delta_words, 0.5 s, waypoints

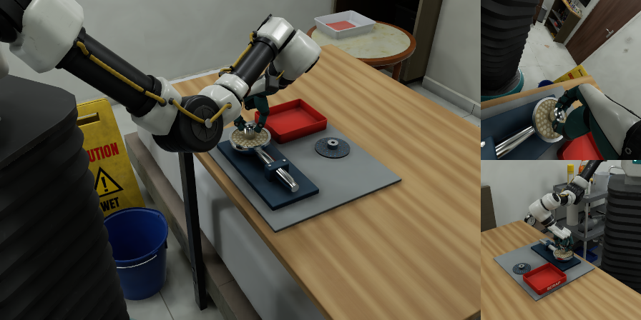R 13 606 950, 0 100 0, -90 0 43, 23, tips 15 28 124, 23 67 125, 6 66 125, -10 43 56, -22 42 51. Base. Camera 696, -1 60 80, 100 2 0

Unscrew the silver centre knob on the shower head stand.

R left 1 up 1 near 2 cw 35 open 9t499497500i500505500m499505500r500500500l500500500 B500500500
